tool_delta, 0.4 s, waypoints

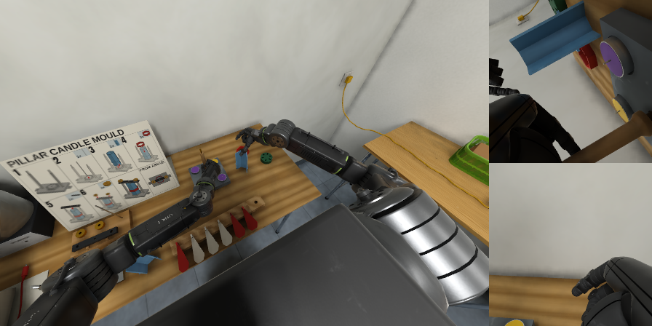R -20 488 447, -63 76 -14, -22 0 98, 52, tips 13 -5 104, 12 83 105, 5 36 62, -8 34 56, -18 33 50. L -160 547 393, -59 28 76, -78 2 -62, 4, tips 14 -28 105, 14 -51 105, 6 -38 53, -9 -36 47, -18 -35 43. Base. Head -27 54. Camera 654, 0 81 59, 100 0 0

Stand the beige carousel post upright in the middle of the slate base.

R500500500500500500501t500500500i500500501m500500499r500500500l500500500 L509501502500500500496t501488496i501511496m500500501r500500500l500500500 B500500500
